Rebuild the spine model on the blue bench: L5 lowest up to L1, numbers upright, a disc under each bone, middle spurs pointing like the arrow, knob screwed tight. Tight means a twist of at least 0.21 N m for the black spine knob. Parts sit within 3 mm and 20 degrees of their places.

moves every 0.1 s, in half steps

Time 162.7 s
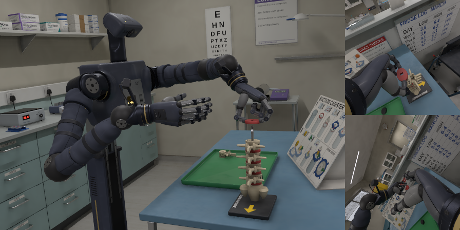C510 R514538514582483554556509418096t515488623i521606624m504606625r487607622l472604602e398590534 L556561516484594470413501549026t516481607i516426608m506455562r490457556l478458551e535523624

L497508497
hold
L500500500
hold
hold
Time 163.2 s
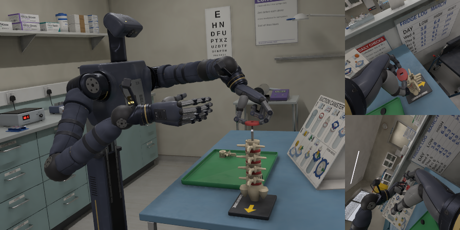C510 R514538514582483554556509418096t515488623i521606624m504606625r487607622l472604602e399590534 L556562516484594470413501549026t516481607i516426608m506455562r490457556l478458551e535524623

L500500500
L500504500501500503500
L500506500i502510496
L499508502
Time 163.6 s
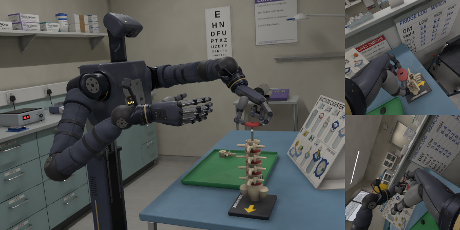C510 R514538515582483554556509418096t515488623i521606624m504606625r487607622l472604602e399590534 L556563516483594470413500549026t516481607i517426608m506455562r490457556l478458551e534524623

L499508502
L500508500
L500506500
L500504500
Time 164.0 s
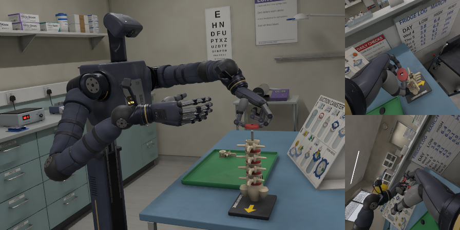C510 R514538515582483554556509418096t515488623i521606624m504606625r487607622l472604602e399590534 L556565516483594470413500549026t516481607i517426608m506455562r490457556l478458551e535525623

hold
hold
hold
L499504502
L499510502
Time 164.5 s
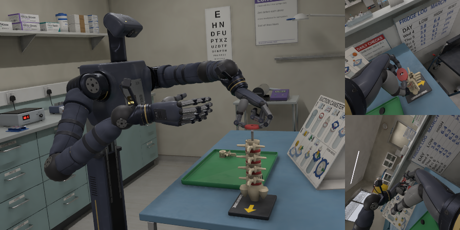C510 R514538515582483554556509418096t515488623i521606624m504606625r487607622l472604602e399590534 L556565516483594470413500549026t516481607i517426608m506455562r490457556l478458551e535525623

L500524500
L500536500
L500538500
L500532500t500495499i501507498
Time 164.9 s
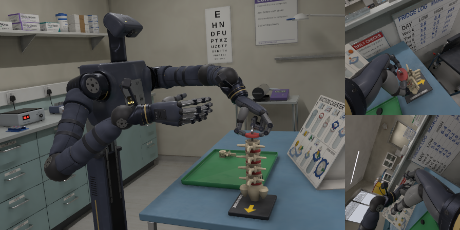C510 R514538514582483554556509418096t515488623i521606624m504606625r487607622l472604602e399590534 L556573516483594470413500549026t516481607i517426608m506455562r490457556l478458551e535529623

L499522502t500498500i500503500
L499510502t500501500i500499500
Lt500502500i500498500
Lt499504501i500497499
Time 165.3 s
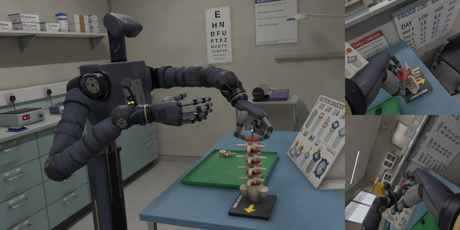C510 R514538515582483554556509418096t515488623i521606624m504606625r487607622l472604602e399590534 L556575516483594470413500549028t516483607i517424608m506455562r490457556l478458551e535530624

Lt499504503i500496501
Lt499504504i499494504m500501505r500502503l501502502
Li499496504m500501506r500501503l500501503
Lm500499507r500502506l501502506
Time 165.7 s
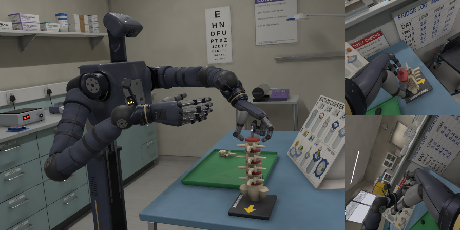C510 R514538515582483554556509418096t515488623i521606624m504606625r487607622l472604602e399590534 L556575516483594470413500549035t515488611i516418612m506456567r490458559l478459553e535530624

Li499500501m500500506r500501503l500501504
L502492501m500500505r500500502
L503484503m500501504r500500502l500500502
L509478515
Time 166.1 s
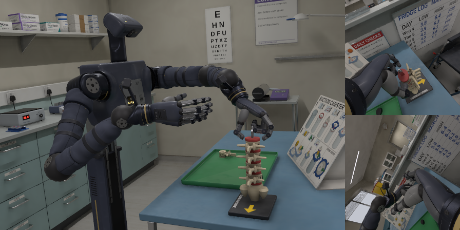C510 R514538514582483554556509418096t515488623i521606624m504606625r487607622l472604602e399590534 L556573516483594470413500549035t515488611i515418612m506456573r490459562l478460557e536530624

L515476529r500500502e526482529
L525476546r500500502l501500501e539476546
L531482558l501500501
L528488550
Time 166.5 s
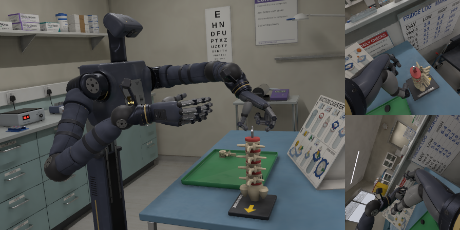C510 R514538515582483554556509418096t515488623i521606624m504606625r487607622l472604602e399590533 L562568527484594470412500548035t515488611i515418612m506456574r490459565l479461559e543526633

L517492534r500501501l500500501
L506496516
hold
hold
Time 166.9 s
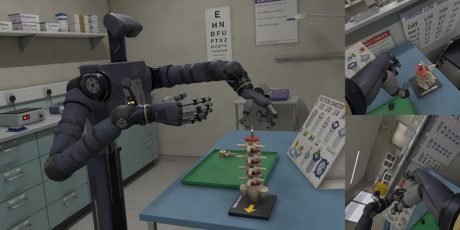C510 R514538514582483554556509418096t515488623i521606624m504606625r487607622l472604602e399590533 L563568530483594470413500549035t515488611i515418612m506456574r490460566l479461560e546526637

hold
hold
Lt501501502i500498503m500500503
L500500500t502508508i502490510m499498519
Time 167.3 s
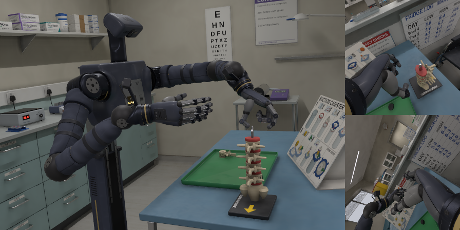C510 R514538515582483554556509418096t515488623i521606624m504606625r487607622l472604602e399590533 L563568530483594470413500549037t515488613i515417614m506457576r490460566l479461560e546526637

Lt501515512i503482512m498478541
Lt499521509i505482508m500453546
Lt499515504i506491503m501449530
Lt500509500i506497500m502463510
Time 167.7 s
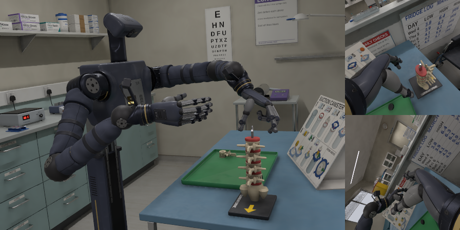C510 R514538515582483554556509418096t515488623i521606624m504606625r487607622l472604602e399590533 L564568529483594470413500549091t515510624i521397625m506410626r490460566l479461560e546526637

Lt500504499i504497499m501477500
Li502497499
hold
L498502504497498501500t499489501i500511501m500509500
